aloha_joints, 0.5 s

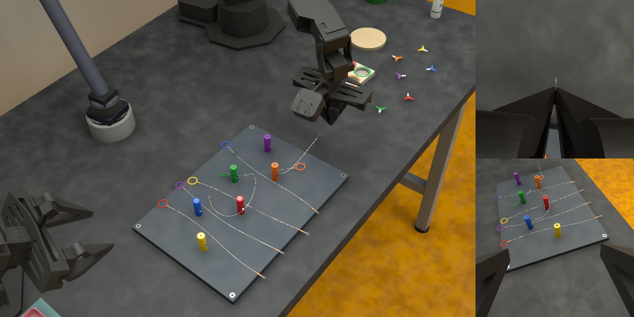R joints -4 -30 138 58 66 89, 306 -329 193, 30 76 -58, 91 -40 -6, 66. L joints 39 32 74 -3 76 -54, 448 171 56, 1 7 -100, 100 -6 1, 1. Camera 759 -598 819, -40 56 -72, 85 52 -7
[0.681, 0.552, 1.294, -0.061, 1.331, -0.939, 0.02, -0.072, -0.524, 2.413, 1.019, 1.147, 1.546, 1.00]

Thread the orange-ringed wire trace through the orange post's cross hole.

[0.681, 0.552, 1.294, -0.061, 1.331, -0.939, 0.00, -0.072, -0.524, 2.413, 1.019, 1.147, 1.546, 1.00]
